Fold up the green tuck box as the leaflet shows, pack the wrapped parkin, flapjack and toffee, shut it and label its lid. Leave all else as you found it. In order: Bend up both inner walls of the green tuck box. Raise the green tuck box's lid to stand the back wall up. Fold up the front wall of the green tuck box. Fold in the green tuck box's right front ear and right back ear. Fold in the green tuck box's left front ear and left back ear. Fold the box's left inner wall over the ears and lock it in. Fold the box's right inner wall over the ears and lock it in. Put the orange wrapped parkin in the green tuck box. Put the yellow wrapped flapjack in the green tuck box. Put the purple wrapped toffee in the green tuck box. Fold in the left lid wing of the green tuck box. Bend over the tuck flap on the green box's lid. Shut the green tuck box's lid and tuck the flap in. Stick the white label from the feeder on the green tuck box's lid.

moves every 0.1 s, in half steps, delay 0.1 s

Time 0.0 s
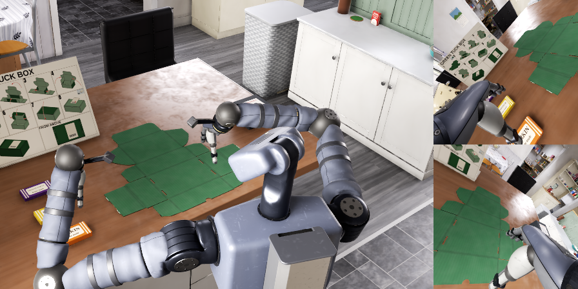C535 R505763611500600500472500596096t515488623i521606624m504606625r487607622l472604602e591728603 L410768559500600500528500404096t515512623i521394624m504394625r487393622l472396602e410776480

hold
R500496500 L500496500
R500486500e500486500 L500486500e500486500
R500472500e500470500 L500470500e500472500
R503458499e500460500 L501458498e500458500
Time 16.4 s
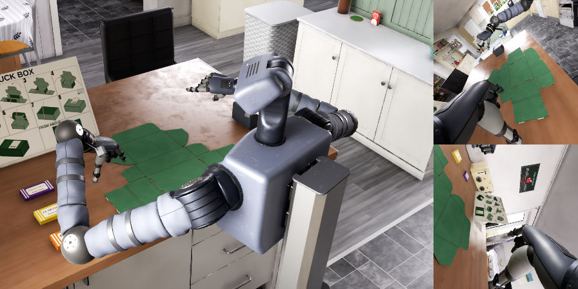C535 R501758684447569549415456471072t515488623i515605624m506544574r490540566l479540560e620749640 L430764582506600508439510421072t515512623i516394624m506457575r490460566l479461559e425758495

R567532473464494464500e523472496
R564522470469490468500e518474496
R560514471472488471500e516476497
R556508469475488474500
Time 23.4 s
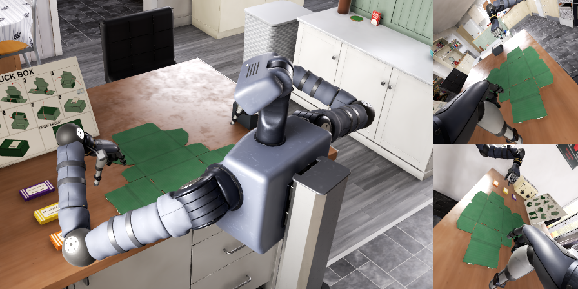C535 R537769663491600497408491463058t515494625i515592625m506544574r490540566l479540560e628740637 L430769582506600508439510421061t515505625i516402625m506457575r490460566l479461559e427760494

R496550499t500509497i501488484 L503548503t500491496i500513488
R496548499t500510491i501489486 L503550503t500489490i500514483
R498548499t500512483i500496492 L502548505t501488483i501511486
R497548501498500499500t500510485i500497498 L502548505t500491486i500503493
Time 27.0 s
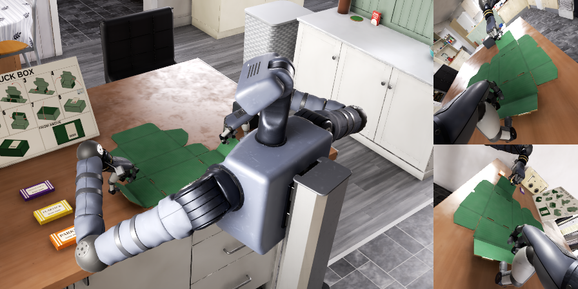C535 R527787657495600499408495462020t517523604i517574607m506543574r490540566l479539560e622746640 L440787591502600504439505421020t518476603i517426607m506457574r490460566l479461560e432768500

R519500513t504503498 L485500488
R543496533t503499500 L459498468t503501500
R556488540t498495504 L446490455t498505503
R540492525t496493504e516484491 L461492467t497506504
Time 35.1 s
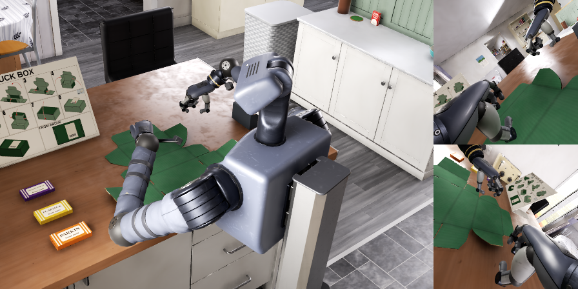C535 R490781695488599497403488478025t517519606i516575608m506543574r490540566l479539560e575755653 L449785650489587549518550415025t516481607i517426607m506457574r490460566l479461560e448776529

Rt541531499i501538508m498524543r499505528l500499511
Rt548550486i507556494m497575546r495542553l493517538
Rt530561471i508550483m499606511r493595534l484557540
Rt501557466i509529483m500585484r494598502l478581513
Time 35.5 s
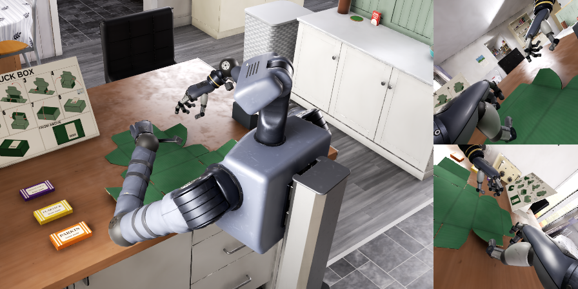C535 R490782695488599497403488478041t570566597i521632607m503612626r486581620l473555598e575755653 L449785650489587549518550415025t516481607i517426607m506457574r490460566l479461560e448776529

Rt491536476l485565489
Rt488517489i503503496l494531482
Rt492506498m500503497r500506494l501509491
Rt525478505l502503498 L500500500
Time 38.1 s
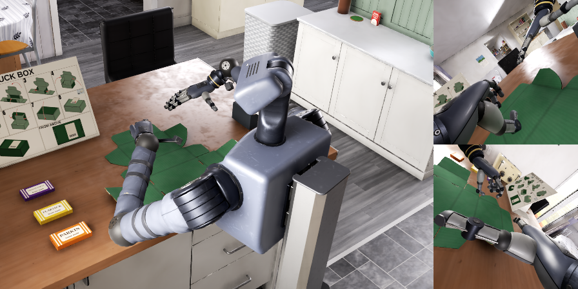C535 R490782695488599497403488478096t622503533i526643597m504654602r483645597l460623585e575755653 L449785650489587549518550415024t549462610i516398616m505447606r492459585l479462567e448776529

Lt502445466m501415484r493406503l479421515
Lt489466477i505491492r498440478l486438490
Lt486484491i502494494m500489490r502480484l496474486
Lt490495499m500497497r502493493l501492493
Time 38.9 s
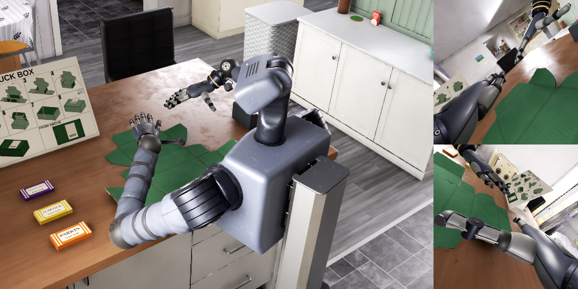C535 R489783700485599501402485489096t622503533i526643597m504654602r483645597l460623585e577755653 L456787645491588546518547413030t556396575i527356597m504347602r482355598l460378586e450780525

R500508553515540512500 L585524431487504500500
R500510551513540511500 L583524430486504497500t500500499e519526471
R502512548513540511500 L585524431486504497500t501500499e520524473
R501512543515540512500 L584524433486504497500t500500499e526524475
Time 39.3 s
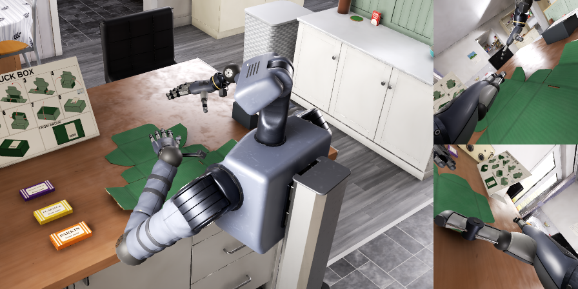C535 R489785712480597516404477517096t622503533i526643597m504654602r483645597l460623585e581758651 L475792630493592538516538409030t555396575i527356597m504347602r482355598l460377585e455786518

R505512540515542512500 L584524433486504497500e532524477
R506512536513542511500 L584522433486504497500e533524480
R505512532513540511500 L584524433486504497500e535524481
R507514528515538512500 L583524435486504497500e538524484
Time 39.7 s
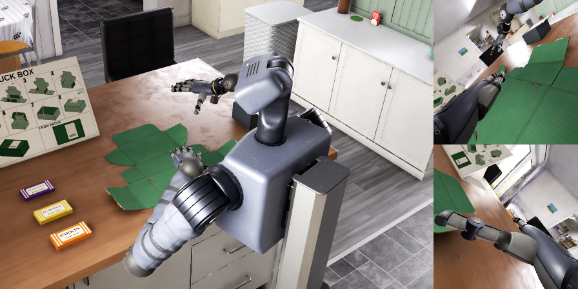C535 R490787721479592532416466542096t622503533i526643597m504654602r483645597l460623585e583763648 L493797615496596529515529405030t555396574i527356597m504347602r482355598l460377585e463792513

R509522522514536509500 L572524443488504498500e536520483
R514534514509530505500 L549526460492502499500e525514484
R516544508506522502500 L527530478494502500500
R516550504502516501500 L509532493
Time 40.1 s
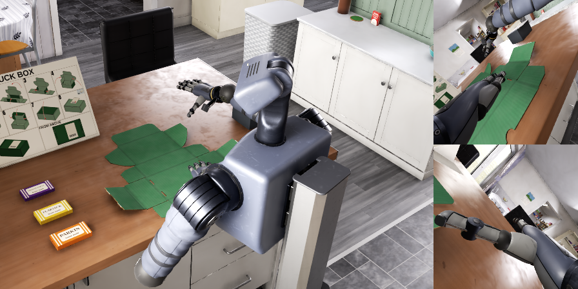C535 R493793726482588544430458558096t622503533i526643597m504654602r483645597l460623585e581772642 L506803604497597522513522403030t555396574i527356597m504347602r482355598l460377585e468795509

R515550501500512500500 L501530498
R511544500 L500526500
R505534498 L500524500
R501528498 L500524500
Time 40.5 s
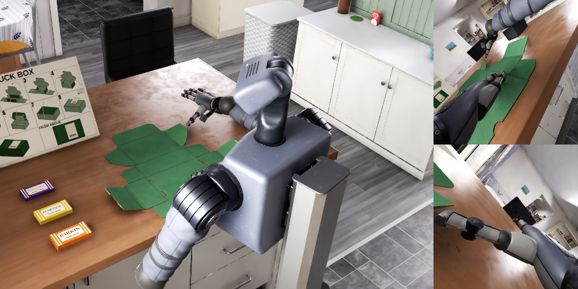C535 R495803726485588545435457563096t622503533i526643597m504654602r483645597l460623585e580776639 L507809603497598521512521403030t555396574i527356597m504347602r482355598l460377585e469796507

R496526499 L500522500
R489524496500498500500 L500522500
R474518490499494504500 L498522499m500503504
R459512485498490506500 Lm500504505
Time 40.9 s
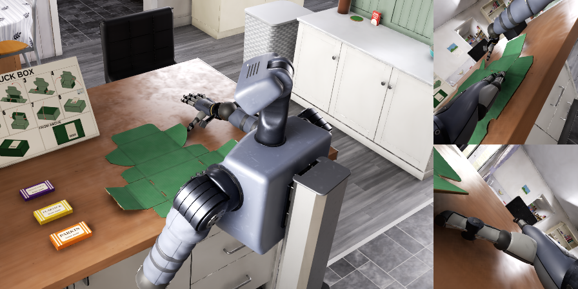C535 R494808725484588545434457562096t622503533i526643597m504654602r483645597l460623585e578777637 L507812603497597524512524404032t555396574i526355595m504343598r482353595l460377585e469796504

R450508480497488508500 Li501503503
R447506476497486508500 Li501504504r501504504
R453506477497488508500 Lm501506507r501504505
R465502479 Lm501507508r501505505
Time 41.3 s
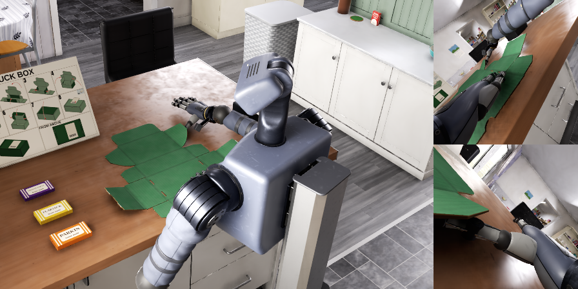C535 R483809720476588541431454556096t622503533i526643597m504654602r483645597l460623585e574777638 L507812604497597525512525404032t555396574i527355594m504343597r482353595l460377585e469796504

R476502478499498502500t499497498 L500514500m500508509
R480500478t499497497 Lm500508509r500505506
R483500477t499498496 Li500503504m500509509r500504505
R484500479t500500496 Li500504504m500509510
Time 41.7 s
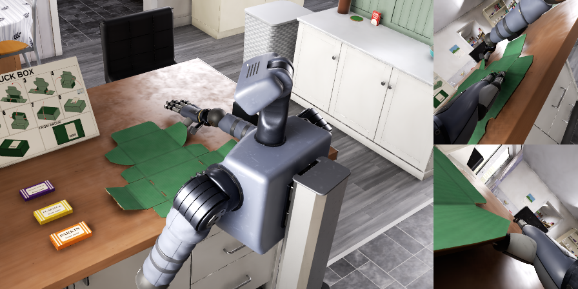C535 R478809715474587541431454555096t621499532i526643597m504654602r483645597l460623585e572780635 L507812604496597525512526404031t555396574i527355595m504344599r482354596l460377585e469796504

R484500479t500502495 Li500504505r501505506
R482500479t501503496
R487500483t501504496 L499516497m501509510
R493500491t501505497 Li501504505m501510511
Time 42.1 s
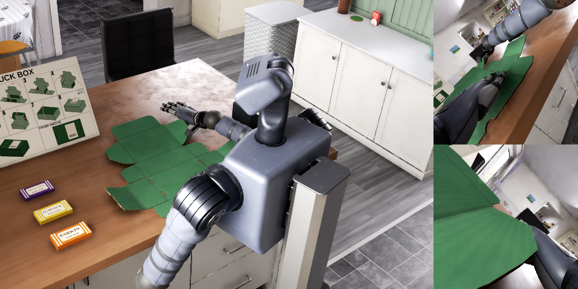C535 R475809710474587541431454555096t622500529i526643597m504654602r483645597l460623585e570782633 L507812604496597526512526404031t555396574i527356596m504345600r482355597l460377585e469796504

Rt501505497 Lr501505505
Rt501504497 Lm501510511
Rt501503496 Lm501511511r501505505
R496496499497496501500t500501495
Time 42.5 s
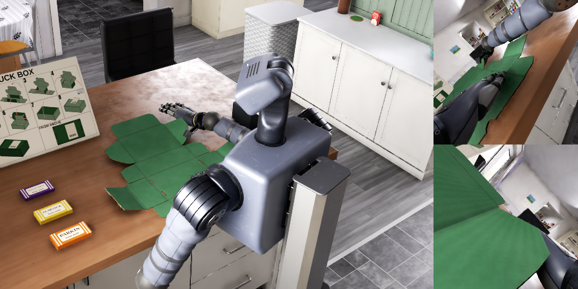C535 R474809709474587541431453555096t623505527i526643597m504654602r483645597l460623585e570782632 L507811604496596526512526404030t555396574i527356597m504345601r482355598l460377585e469796504

R491488490494488506500t499498498
R482482485488480509500t497493502 L499518497488500498500m500511511
R476486483485472512500t498493501e526448550 Li500503503r500504504
R475490482482468515500t499498493e525434560
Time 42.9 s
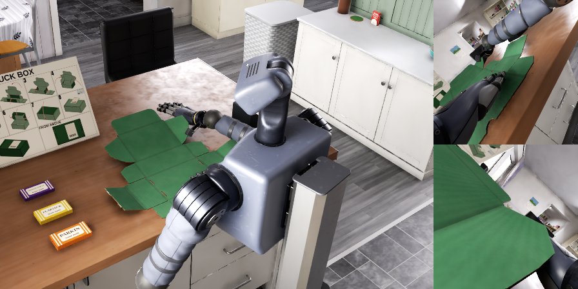C535 R471807707466588533427453549096t622502530i526643597m504654602r483645597l460623585e574776639 L507811604497596526512527404030t555396574i527357597m505346601r483356598l460377585e469796504

R478494484482470515500t500500494 Lm500511511
R485496482485474512500t501501495
R487496483486476510500t501503496e496476516 L499518496r500504505
R484496473483470511500t501504497e481508495 Li499503503m500511512
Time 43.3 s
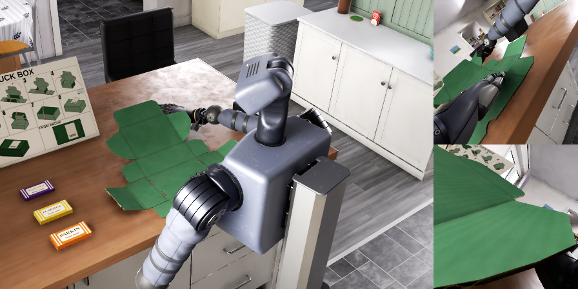C535 R466806702453587516422451539096t622503531i526643597m504654602r483645597l460623585e575766647 L507811604497596526512527404030t555396574i527357597m505346601r483356598l460377585e469796503

R478496456481462512500t500503496e466524481 Lm500512512r500503504
R478498443479456511500t500501495e459522483
R480498437479454511500t500498493e455510488 Li500502503m500511511
R483498436482454508500t499495492 Lm500512512r500503503
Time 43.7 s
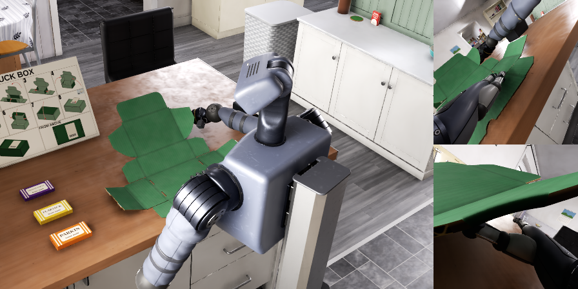C535 R461806692446583490417449524096t623508531i526643597m504654602r483645597l460623585e567770644 L507811604496596526512527404030t555396574i527357597m504346601r482355598l460377585e469796504

R489498432486454503500t498493490 Lr500502503
R493496427489452500500t497491495
R495494426492450497500t497493496 Li500503503r500502502
R498492429499454497500t499495499 Lr501505505
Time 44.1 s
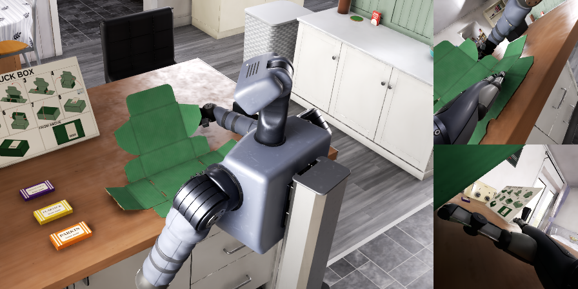C535 R459805676452580464414448499096t622504524i526643597m504654602r483645597l460623585e558768644 L507811604497596526512527404030t555396574i527357597m505346601r482355598l460377585e469796503

R502494435503462497500t501501498 Lm500513512
R509496446510472497500t502504498 Li499502501m499513512r500502502
R515498454515480499500t500502507 Lr500502502
R519498466521492501500t499498517
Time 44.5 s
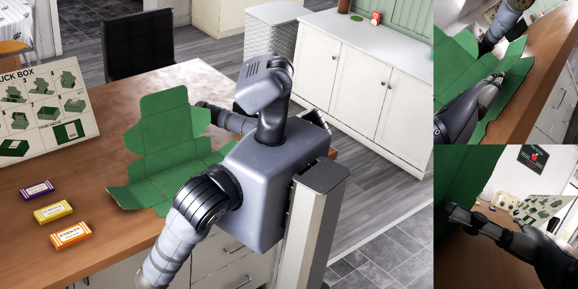C535 R461803662465583457417451475096t623505520i526643597m504654602r483645597l460623585e558768644 L507811604497596527512527404029t555396574i527357597m505347602r483356598l460377585e469796503

R520496475524502504500t496492525 Li499503503r500502502
R526502488528512506500t496490525e583514500
R532510501529524508500t496489525 Lr500502502
R536516511530532511500t497491521 Lm499513513
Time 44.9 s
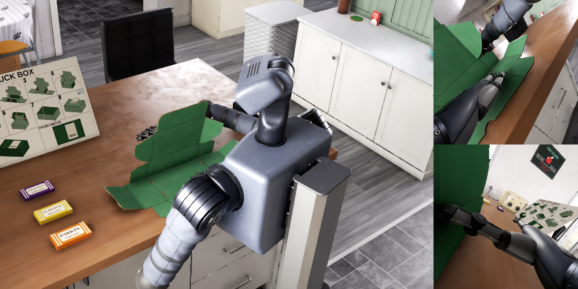C535 R466801658464589471416456469096t621502524i526643597m504654602r483645597l460623585e573769645 L507811604496596526512527404029t555396574i526358597m504346601r482355598l460377585e469796504

R539516516529538513500t499497512 Lr500502502
R538510518530536511500t502505497 Li500502503
R534518512529530508500t502507498
R528528504528526506500t501506498 Li500502503
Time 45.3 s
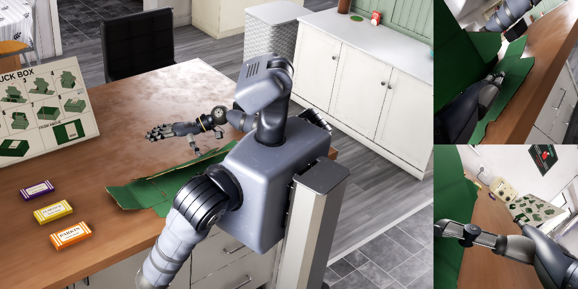C535 R474803664457590498412457481096t621500533i526643597m504654602r483645597l460623585e590769643 L507811604497596527512527404029t555396574i527358598m505347602r482356598l460377585e469796503

R525534503530522507500t501505497 L496520501i500501501r500501501
R518530498527518508500t501503496 Li500500501
R508524495t501501495 Li500499500
Rt500495502
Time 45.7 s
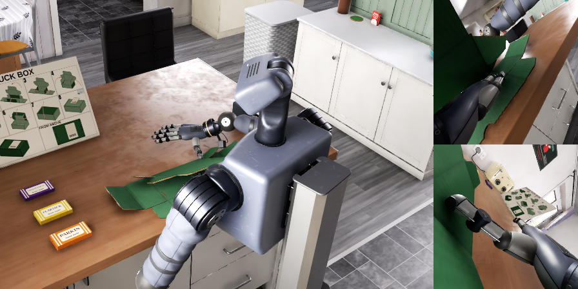C535 R478806666458590513410459486096t622514512i526643597m504654602r483645597l460623585e595768642 L508811604497596527512528405029t555396574i527357598m505347603r482356598l460377585e469796503

Rt499485517 Li500500499m498512511
Rt497478530
Li500501500m498511511
Rt497480531 Li500499499
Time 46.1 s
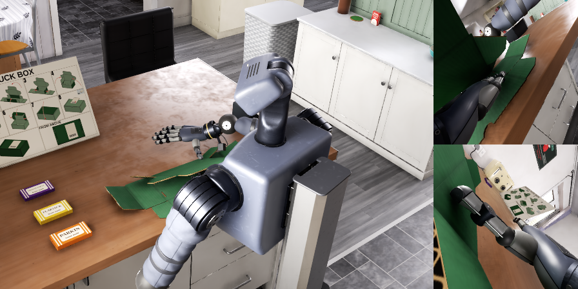C535 R478805665458590514409459488096t622512512i526643597m504654602r483645597l460623585e596768642 L508811603496596527512527405029t555396574i527357598m505347602r482356598l460377585e469796503

R501522503514500507500t496481532
R502522501t496483532 Li500499498
Rt496484533 Lr500501501
Rt496485532 Li500500499
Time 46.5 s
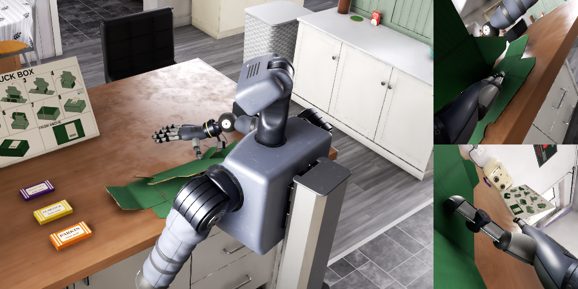C535 R478805665460591513409461489096t622509519i526643597m504654602r483645597l460623585e595768642 L508811603496596527512527404030t555396574i527357597m505346602r482356598l460377585e469796503

Li500499498m497512512
Rt494485531 Li500499498
Rt493484532 Li501499497m497512511r500501502
Li501499497r500500501
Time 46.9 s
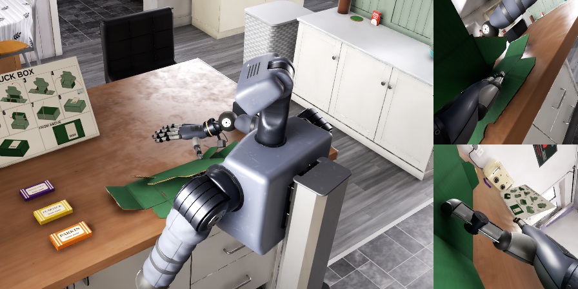C535 R478804665460591511409461489096t622508522i526643597m504654602r483645597l460623585e595767643 L508811603496596527512527404029t555396574i526357598m505347602r482356598l460377585e469796503

Rt496486525 Li501498496
Rt499490517 Li501497495
Rt500491509 Li501497494r500500499
Rt500492505 Li501496493
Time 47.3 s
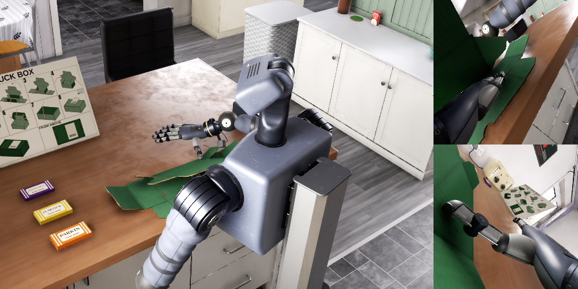C535 R478805665460591512409461489096t622509520i526643597m504654602r483645597l460623585e595768642 L508811603497596527512527404030t555396574i527356597m505347602r482355598l460377585e469796503

Rt498488511 Li501495492m497512512
Rt495481523 Li500498497r500501501
Rt494478530 Li500500499
Rt496480531 Lr500501502
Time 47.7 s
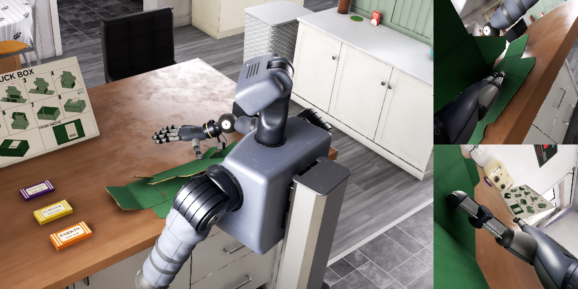C535 R478805665459590514409460489096t622510515i526643597m504654602r483645597l460623585e595768642 L508812603497596527511527404031t555396574i527355595m505346601r482355597l460377585e469796503

Rt496483532 Li500499499
Rt495484533 Li499500500m497513513
Rt494486534
Rt495488533 Li500499499r500500501
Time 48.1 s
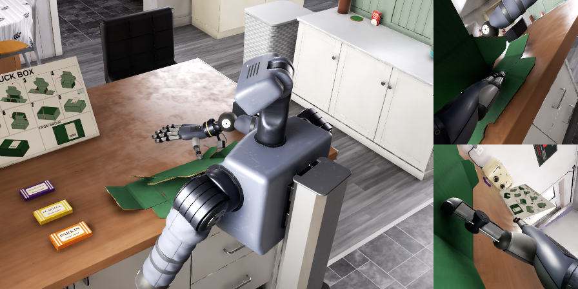C535 R478805665460591512409461490096t622508521i526643597m504654602r483645597l460623585e595767642 L508811603496596527511527404030t555396574i527355596m505346601r482355597l460377585e469796503

Rt498490525 Li500501500m497513513
Rt500493514 Lr500500499
Rt500494508 Li500501501r500501500
Rt499491510 Lr500501501
